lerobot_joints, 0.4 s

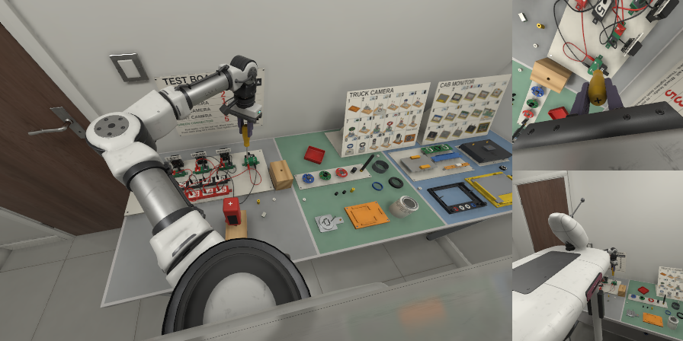R joints -37 101 89 91 -101 -93 -12, 777 -81 207, -1 2 -100, 67 74 1, 27. Torso joints 670. Base. Head -11 52. Camera 243 -15 654, 60 -12 -79, -20 -98 0
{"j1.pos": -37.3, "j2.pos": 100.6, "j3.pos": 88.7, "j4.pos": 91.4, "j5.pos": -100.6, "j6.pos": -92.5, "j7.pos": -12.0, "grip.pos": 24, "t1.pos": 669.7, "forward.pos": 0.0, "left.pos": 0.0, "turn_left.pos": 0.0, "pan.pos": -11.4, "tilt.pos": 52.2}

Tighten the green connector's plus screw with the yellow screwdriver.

{"j1.pos": -37.4, "j2.pos": 98.3, "j3.pos": 87.1, "j4.pos": 92.4, "j5.pos": -97.2, "j6.pos": -94.0, "j7.pos": 39.9, "grip.pos": 0, "t1.pos": 669.6, "forward.pos": 0.2, "left.pos": 0.0, "turn_left.pos": 0.0, "pan.pos": -11.3, "tilt.pos": 52.2}
